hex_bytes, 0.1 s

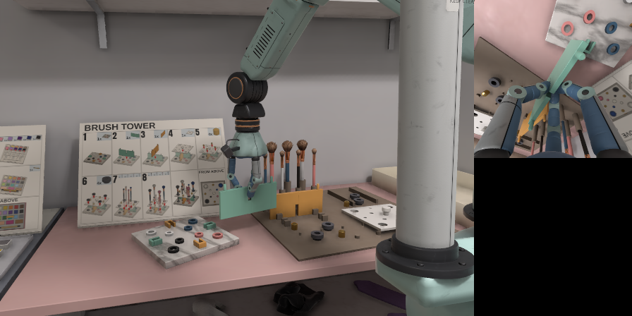R 23 259 854, 0 100 0, -45 0 89, 0, tips 0 -11 146, 7 5 144, -3 4 145. Base. Camera 369, 0 20 98, 100 2 0

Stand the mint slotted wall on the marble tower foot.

91F8357EA7FB8067AAD28800800800800800800800800800800800800
